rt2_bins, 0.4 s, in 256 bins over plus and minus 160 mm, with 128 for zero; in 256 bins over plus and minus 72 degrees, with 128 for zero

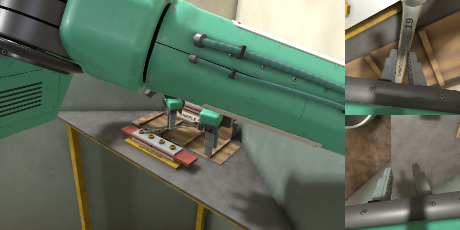R 460 -247 1010, 0 0 -100, 98 22 0, 32. L 621 19 912, 0 0 -100, 59 81 0, 18. Base. Camera -83 -532 1403, 71 55 -45, 63 -78 4

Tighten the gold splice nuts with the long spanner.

0 128 128 128 128 128 128 180 143 130 128 128 128 151 254 128 128 128
